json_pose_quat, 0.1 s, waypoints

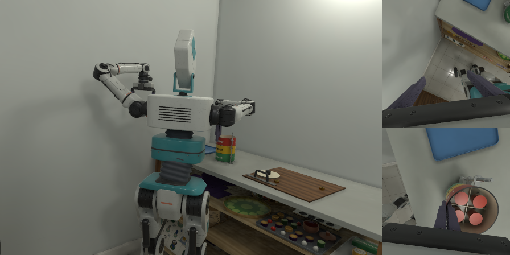R 570 -140 157, 0 0 -100, 56 -83 0, 3. L 331 341 363, 0 0 -100, 0 -100 0, 128. Base. Camera -1365 -388 527, 96 22 -15, 23 -97 6
{"right": {"position": [0.570, -0.140, 0.157], "rotation": [0.000, -0.956, -0.293, 0.001], "gripper": 0.003}, "left": {"position": [0.331, 0.341, 0.363], "rotation": [0.000, 1.000, 0.000, 0.000], "gripper": 0.128}, "base": [0.000, 0.000, 0.000]}

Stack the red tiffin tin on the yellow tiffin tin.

{"right": {"position": [0.570, -0.141, 0.156], "rotation": [0.003, -0.955, -0.297, 0.000], "gripper": 0.000}, "left": {"position": [0.331, 0.340, 0.363]}}
